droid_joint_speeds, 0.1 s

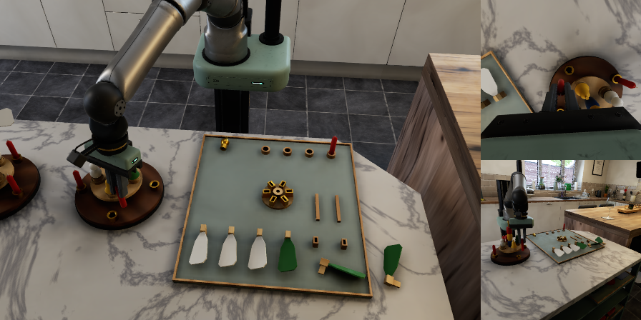R joints 3 52 -21 58 17 64 0, 723 -159 976, 13 -5 -99, -37 -93 -1, 12. Torso joints 521. Base. Camera 1302 162 1699, -69 -6 -72, -9 100 0

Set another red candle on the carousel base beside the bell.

[0.18, 0.23, 0.04, -0.34, 0.02, 0.10, -0.07, 1.00, 0.000, 0.000, 0.000, 0.00]
